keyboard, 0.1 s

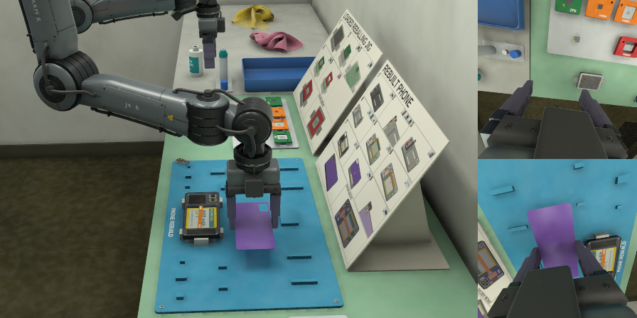R 22 649 979, 1 100 0, -100 1 -4, 70. L -86 560 1683, 2 100 -2, -1 -2 -100, 94. Base. Camera 706, 0 47 88, 100 1 0

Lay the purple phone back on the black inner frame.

R> a18 f1 w14 x2
